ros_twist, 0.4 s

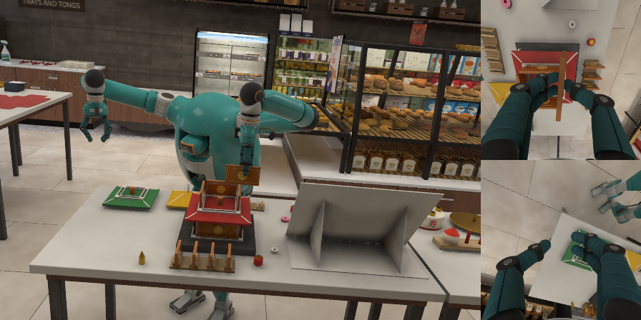R 473 -232 213, 0 0 -100, -85 53 0, 31, tips 0 -24 145, 12 23 146, -12 24 146. L 466 458 261, -1 0 -100, 86 51 0, 3, tips 0 11 145, 12 -9 147, -12 -9 147. Base. Camera 1452 1031 678, -81 -49 -32, -54 84 8

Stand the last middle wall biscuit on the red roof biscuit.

right_twist: {linear: {x: 0.000, y: 0.000, z: 0.000}, angular: {x: 0.00, y: 0.00, z: 0.00}}
right_gripper: {position: 0.031}
right_thumb: {thumb_x: 0.000, thumb_y: 0.000, thumb_z: 0.000}
right_index: {index_x: 0.000, index_y: 0.000, index_z: 0.000}
right_middle: {middle_x: 0.000, middle_y: 0.000, middle_z: 0.000}
left_twist: {linear: {x: 0.000, y: 0.000, z: 0.000}, angular: {x: 0.00, y: 0.00, z: 0.00}}
left_gripper: {position: 0.000}
left_thumb: {thumb_x: 0.000, thumb_y: 0.000, thumb_z: 0.000}
left_index: {index_x: 0.000, index_y: 0.000, index_z: 0.000}
left_middle: {middle_x: 0.000, middle_y: 0.000, middle_z: 0.000}
cmd_vel: {linear: {x: -0.002, y: -0.027}, angular: {z: -0.261}}
